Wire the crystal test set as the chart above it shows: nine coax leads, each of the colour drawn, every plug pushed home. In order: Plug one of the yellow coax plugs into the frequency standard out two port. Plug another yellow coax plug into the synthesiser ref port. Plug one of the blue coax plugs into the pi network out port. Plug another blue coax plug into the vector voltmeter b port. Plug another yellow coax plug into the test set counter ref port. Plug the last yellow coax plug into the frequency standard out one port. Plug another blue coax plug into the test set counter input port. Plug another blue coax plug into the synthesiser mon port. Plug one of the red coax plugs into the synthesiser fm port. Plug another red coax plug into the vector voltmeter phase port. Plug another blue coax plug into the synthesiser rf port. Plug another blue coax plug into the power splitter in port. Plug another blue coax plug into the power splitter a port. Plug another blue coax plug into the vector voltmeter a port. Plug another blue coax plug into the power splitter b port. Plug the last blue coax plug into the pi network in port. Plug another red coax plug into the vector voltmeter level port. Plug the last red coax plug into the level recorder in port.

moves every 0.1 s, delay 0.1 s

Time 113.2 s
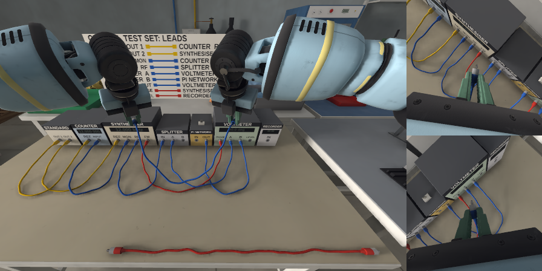C536 R527558350521591537586500449013e580513288 L444558352479590537587500549013e396519283 E500537

hold
R494502502501498502500 L506501502501503497500
R487503505503495506500 L513502505502506494500
R479504509504491509500 L520504509504509491500
R474504511505489512500 L526505511505511488500
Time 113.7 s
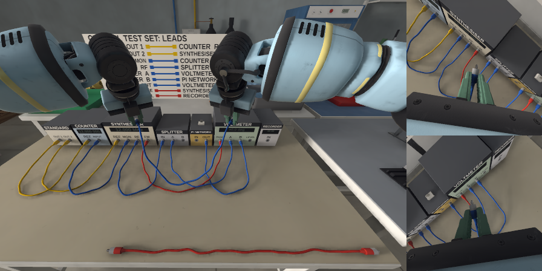C536 R524559351516591539588505453013e580514289 L446559353485591539589496545013e396520283 E500537

R472506512506488513500 L528507512505512487500
R472508512505488514500 L528508513505512486500e496513501
R471513513504487514500 L528513513505512485500
R471518513504487515500 L529518513504513485500
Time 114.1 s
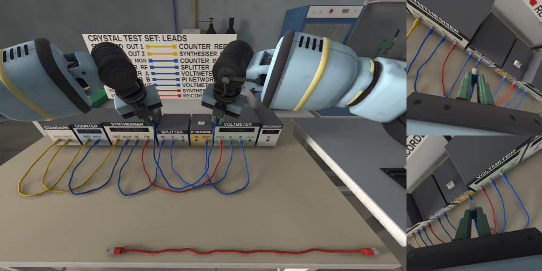C536 R513561356492588547592525470013e582520290 L458561358509588547593476528013e395525284 E500537

R471527512503488515500 L529526513503513486500
R473534512503488514500 L528533512502512486500
R477543510502489513500 L523541510501511487500
R482548508501490511500 L517546508501510488500e502534502
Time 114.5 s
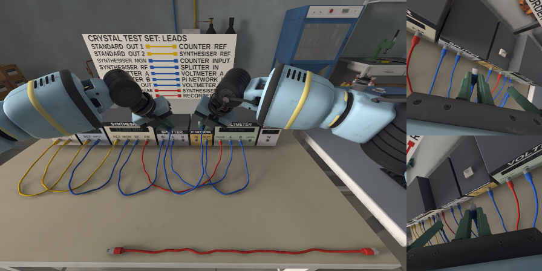C536 R500573362465581547589545489013e582533293 L471572363536581546589455509013e395537286 E500537

R488545506501493508500 L512544506501507492500e503529501
R493538504500496505500 L508537504501504495500e504523501
R495530502 L506530502e504516501
R495523502 L504523501
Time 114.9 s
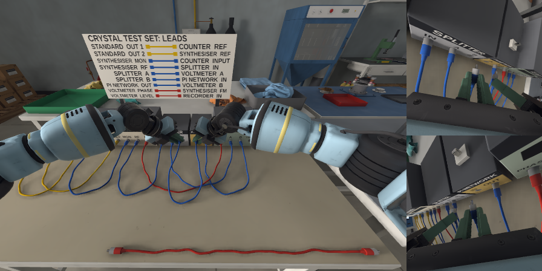C536 R494592365450575543583556499013e582548293 L476591366551575542583444499013e396550287 E500537

R497513501 L502514501
R500505500
hold
hold
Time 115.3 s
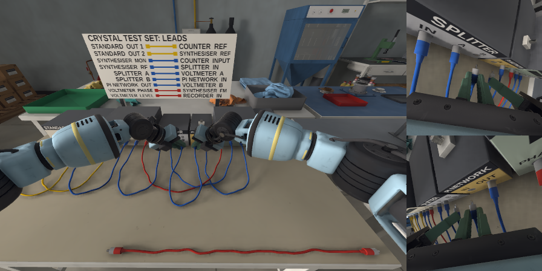C536 R493598366450575543583556499013e580551294 L478598367552575542583444499013e398553287 E500537

R501501505 L499501504499500500500
R501502509 L499503508
R501502511 L499503510
R501502510 L499502510
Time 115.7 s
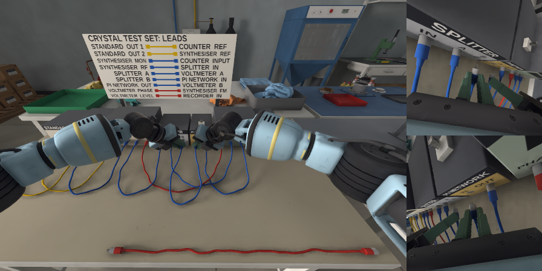C536 R493599368450575543583556499013e579552294 L477598369552575541583444499013e399554288 E500537

R501501510501500500500 L499501510
R500501510 L501500510
R499501510 L501500510
R499502511 L501501511
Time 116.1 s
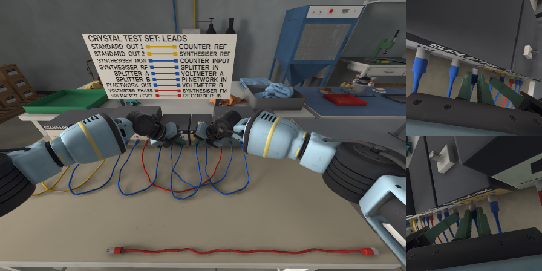C536 R494599372450575543583556499013e576553295 L477599373552575541583444499013e402555289 E500537

R499502513 L501502513
R499503515 L502502514
R499503512 L502502512
hold
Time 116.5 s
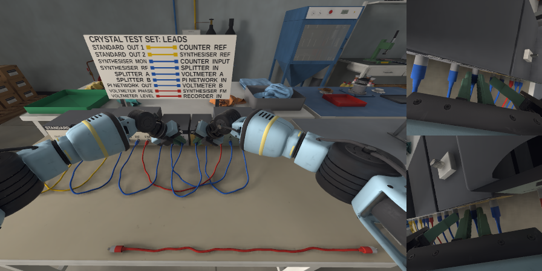C536 R494599375450576542583556499013e573553296 L477599376551576540583444499013e405555292 E500537

R499503512
hold
hold
L502503514
L502503515
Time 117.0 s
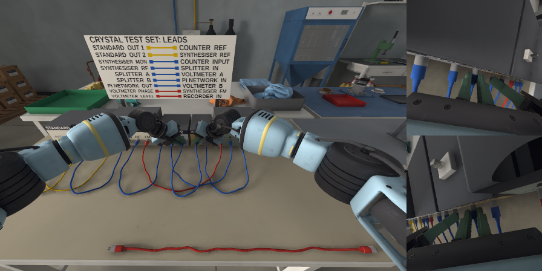C536 R494599375450576542583556499013e573554296 L477599376551576540583444499013e405555292 E500537

hold
hold
L501502511
L501501506
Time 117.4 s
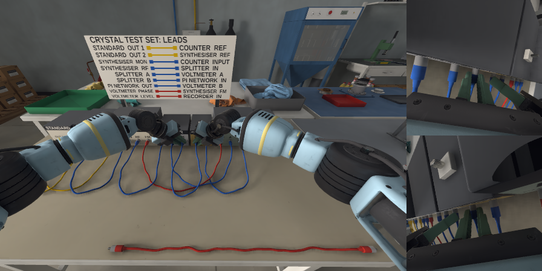C536 R494599375450576542583556499013e572554296 L477599376552576539583444499013e406555292 E500537

L501501502
L500500498
L500500497
hold
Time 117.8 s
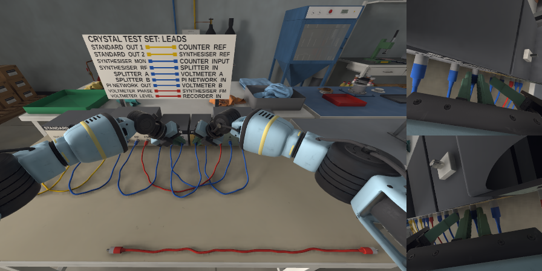C536 R493599374449576541583556499013e572553295 L477599375551575542583444499013e403555290 E500537

hold
hold
L500500502
L500500505
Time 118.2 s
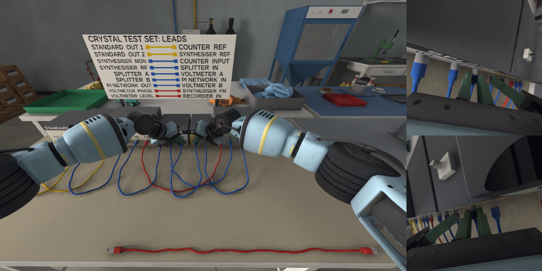C536 R493599374449576541583556499013e572553295 L477599375551575542583444499013e403555290 E500537

L500500508e506496504
L500501511
L500501511
hold
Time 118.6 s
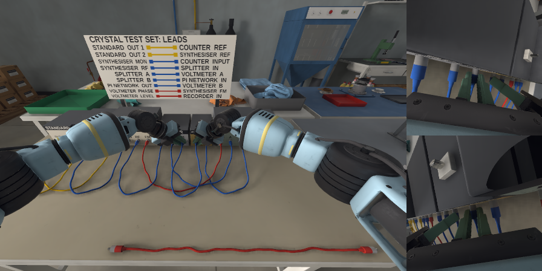C536 R494599375449576541583556499013e572553296 L477599376552576540583444499013e405555292 E500537

hold
R499501506 L500501505
R500500501502502501511 L500500501502499500511
R500499500502501501500 L500500500
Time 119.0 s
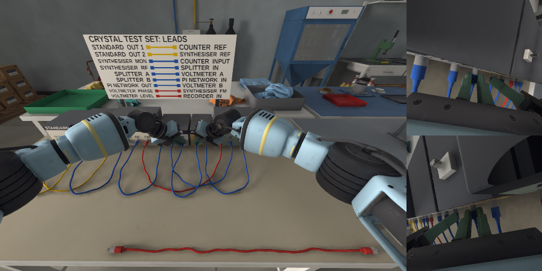C536 R494599374449576542583556499013e573553295 L477599375552576540583444499014e405554291 E500537

hold
hold
R501499499 L498499498
R505493496 L494493496
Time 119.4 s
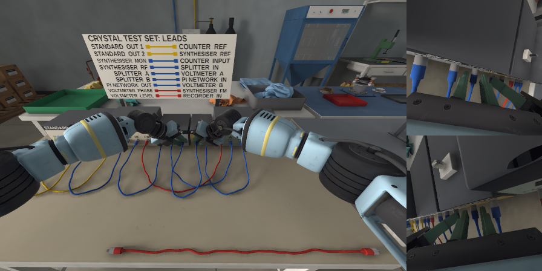C536 R494599373449575543582557499024e575553295 L477598374551575541583444499024e404554290 E500537

R511485491500501499500e518486498 L489485491500499500500
R517481482500504497500 L483481482500496502500
R521481475500508495500 L477482474500492505500
R523485470499511493500 L474485469499489508500
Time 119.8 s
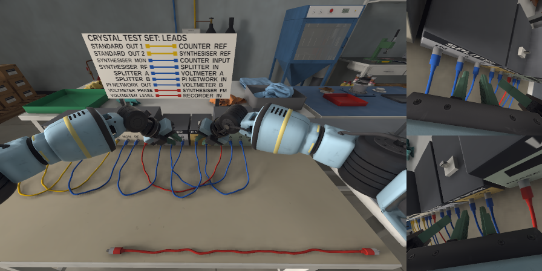C536 R499592367453576545584554496024e582547293 L471592368548576544584446503024e397551287 E500537

R524489467498514491500 L473489467498486510500e474478483
R524492465498515490500 L473491466498485510500e479480485
R524493465497516490500 L473493466498484510500e481484485
R524496466497516491500 L473496466497484509500
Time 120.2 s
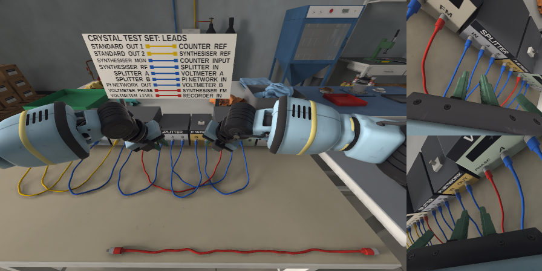C536 R510588353474582551587543477024e591538290 L459587354527582550588458522024e385542280 E500537

R523498467497517492500 L474498466496483508500
R523500468496517493500 L474499467496482507500
R522501468496517494500 L474501467497482506500
R522502467496518494500 L474502467496483506500e490495490
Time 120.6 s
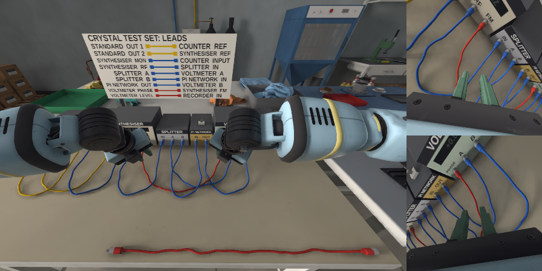C536 R520587338496586551583532454024e595532289 L448586339504586551583469546024e379538275 E500537

R523503467496518495500 L475502468496483505500e492492491
R523504468495518495500 L475503468496482505500
R522505468495518495500e500494499 L475504468495482505500
R521504468495518496500 L475504468495482504500
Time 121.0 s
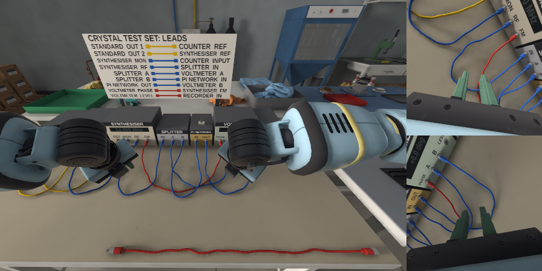C536 R529588324515588545569523431024e596530288 L437587325485588545570478568024e375536270 E500537

R521504468495518497500 L475504468495482503500
R522505468495517497500 L476505468495482503500
R522505469495517497500 L475504469495482503500
R522505469495518497500e505498497 L475504469495482503500
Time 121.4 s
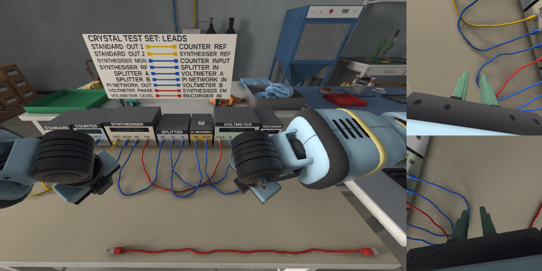C536 R539590310529590533549515414024e598529287 L426589311470590533550486585024e371537266 E500537

R522505469495518498500e505487494 L476504469495482503500
R522505469495518498500e508489494 L475505468495482502500e489502485
R522505468495518498500e509491493 L475504468495482501500e489501480
R521505469495517499500e511490492 L476503469495482501500e487501481
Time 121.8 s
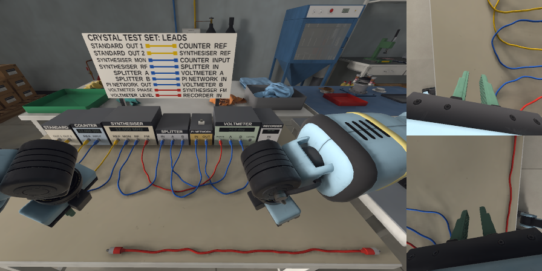C536 R548592296539590517525508403024e601526284 L415591297461590517525493597024e367538260 E500537

R520505471495516499500e514494491 L477505470495483501500
R517503476496514500500 L482503476496487501500
R512502483497510500500 L487502483497490501500
R506501492498505500500 L493501492
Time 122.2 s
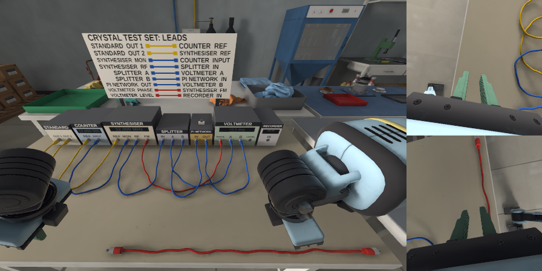C536 R556593284542591503502502400024e606523281 L406592286458591502503499600024e361539251 E500537

hold
L500500500
hold
hold
B500497500
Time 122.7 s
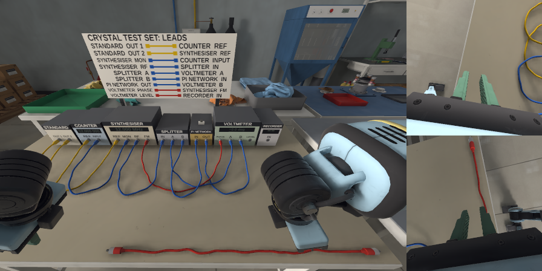C536 R557594283542591500500500400024e608524280 L405592284457590500500500600024e360540249 E500537

B499492500
B499486500
B498480500
B498475500
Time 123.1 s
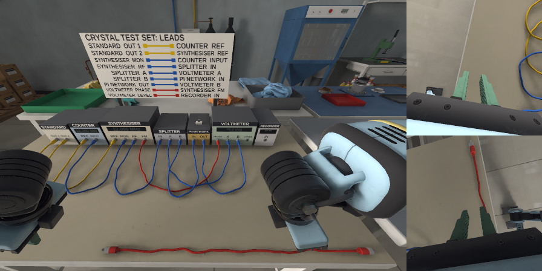C536 R557594283542591500500500400024e607524280 L405592284457590500500500600024e360540249 E500537

B497471500
B497468500
B497465500
B497465500
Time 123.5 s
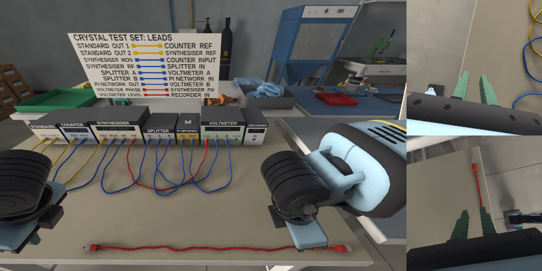C536 R557594283542591500500500400024e606524280 L405592284457590500500500600024e359540249 E500537

B497465500
B497466500
B497468500
B497472500
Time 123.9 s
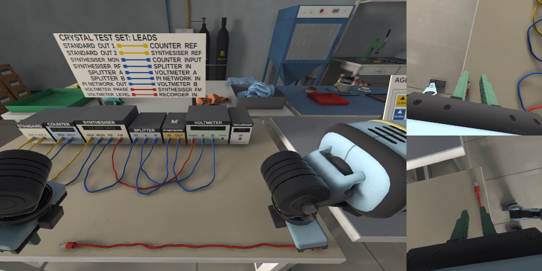C536 R557594283542591500500500400024e606524280 L405592284457590500500500600024e359540249 E500537

B498476500
B498480500
R499500500 B499486500
B499492500
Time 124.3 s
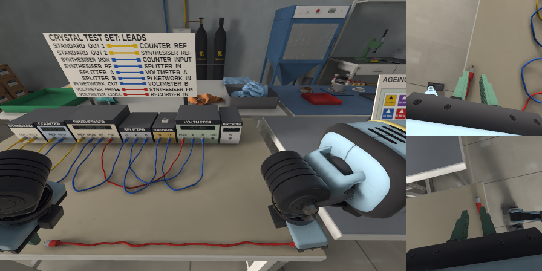C536 R557594283542591500500500400024e607524280 L405592284457590500500500600024e359540249 E500537

hold
hold
hold
hold
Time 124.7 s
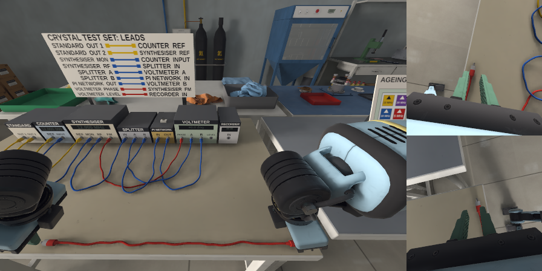C536 R557594283542591500500500400024e608524280 L405592284457590500500500600024e361540249 E500537

hold
R502510497500501500500 L497510499500499500500
R504519494500502500500 L494520498
R505523494500502500500 L494525498500499500500
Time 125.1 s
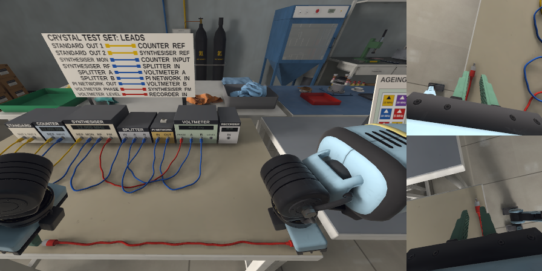C536 R557597282542591500499500400024e608525280 L404595284457590500500500600024e360540248 E500537

R504523496 L496524498
R501522498 L498521499
R500518499 L499518500
R500510499 L500511500
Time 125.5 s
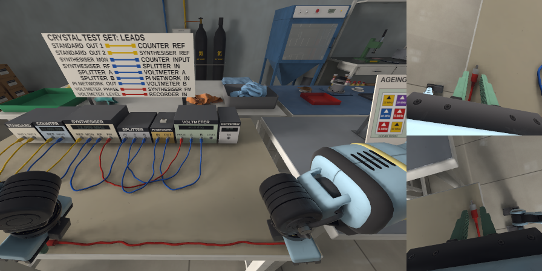C536 R558606281542591499497500400024e608531281 L402605283457590499499500600024e360544247 E500537

R500504500
L501501500500500499500
R500504500500501500476 L501500500500500499476
hold
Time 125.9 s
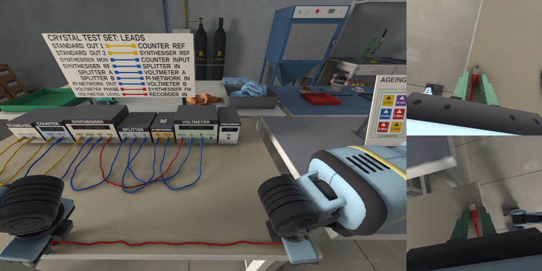C536 R558607281542591499497500400024e608532282 L402607284457590499499500600023e360545247 E500537

hold
hold
R500502503 L500499502
R500493503501498501500e501492498 L500490501500501500500e500500499
